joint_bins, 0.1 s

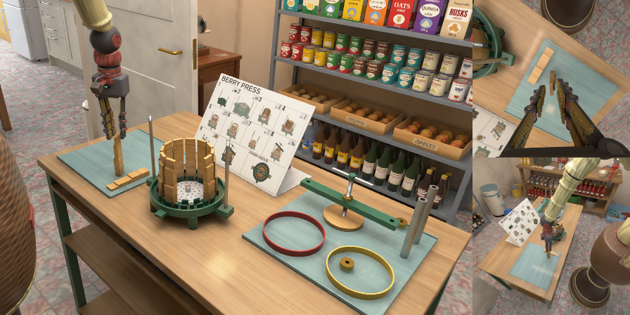R joints -40 27 32 97 0 24 -17, 432 344 163, 0 0 -100, -85 53 0, 24. Torso joints 393. Base. Camera 314 -772 678, 37 79 -48, 91 -40 4

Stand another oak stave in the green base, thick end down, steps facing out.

128 130 128 127 128 127 128 47 128 128 128 128
